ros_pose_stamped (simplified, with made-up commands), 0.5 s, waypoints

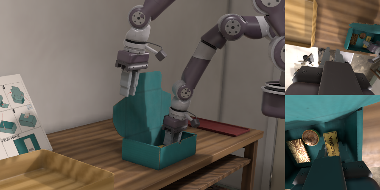R 487 57 21, 16 -1 -99, -6 -100 0, 40. L 479 359 271, 15 -2 -99, -6 -100 1, 20. Base. Camera -266 1416 503, 54 -82 -18, -83 -55 5
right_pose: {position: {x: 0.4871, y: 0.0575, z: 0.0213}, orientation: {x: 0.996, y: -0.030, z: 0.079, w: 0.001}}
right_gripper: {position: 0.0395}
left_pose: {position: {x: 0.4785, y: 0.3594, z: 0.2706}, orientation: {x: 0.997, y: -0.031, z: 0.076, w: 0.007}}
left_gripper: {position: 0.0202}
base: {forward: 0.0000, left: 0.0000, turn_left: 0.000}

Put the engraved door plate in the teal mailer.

right_pose: {position: {x: 0.4863, y: 0.0572, z: 0.0227}, orientation: {x: 0.997, y: -0.030, z: 0.077, w: -0.003}}
right_gripper: {position: 0.0527}
left_pose: {position: {x: 0.4821, y: 0.3515, z: 0.2654}, orientation: {x: 0.993, y: -0.089, z: 0.074, w: 0.003}}
left_gripper: {position: 0.0261}
base: {forward: 0.0000, left: -0.0002, turn_left: 0.000}
